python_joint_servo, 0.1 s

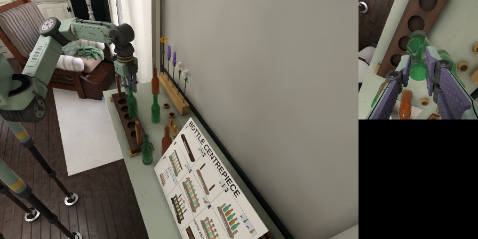R joints -65 114 70 113 -119 -98 7, 628 14 221, 1 0 -100, 88 48 1, 21. Torso joints 605. Base. Camera 489 -748 781, 34 63 -70, 91 -41 6
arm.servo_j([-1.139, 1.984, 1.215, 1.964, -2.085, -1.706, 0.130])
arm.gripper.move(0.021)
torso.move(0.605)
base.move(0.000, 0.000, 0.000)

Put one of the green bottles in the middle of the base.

arm.servo_j([-1.211, 1.941, 1.189, 2.029, -2.073, -1.726, -0.029])
arm.gripper.move(0.011)
torso.move(0.606)
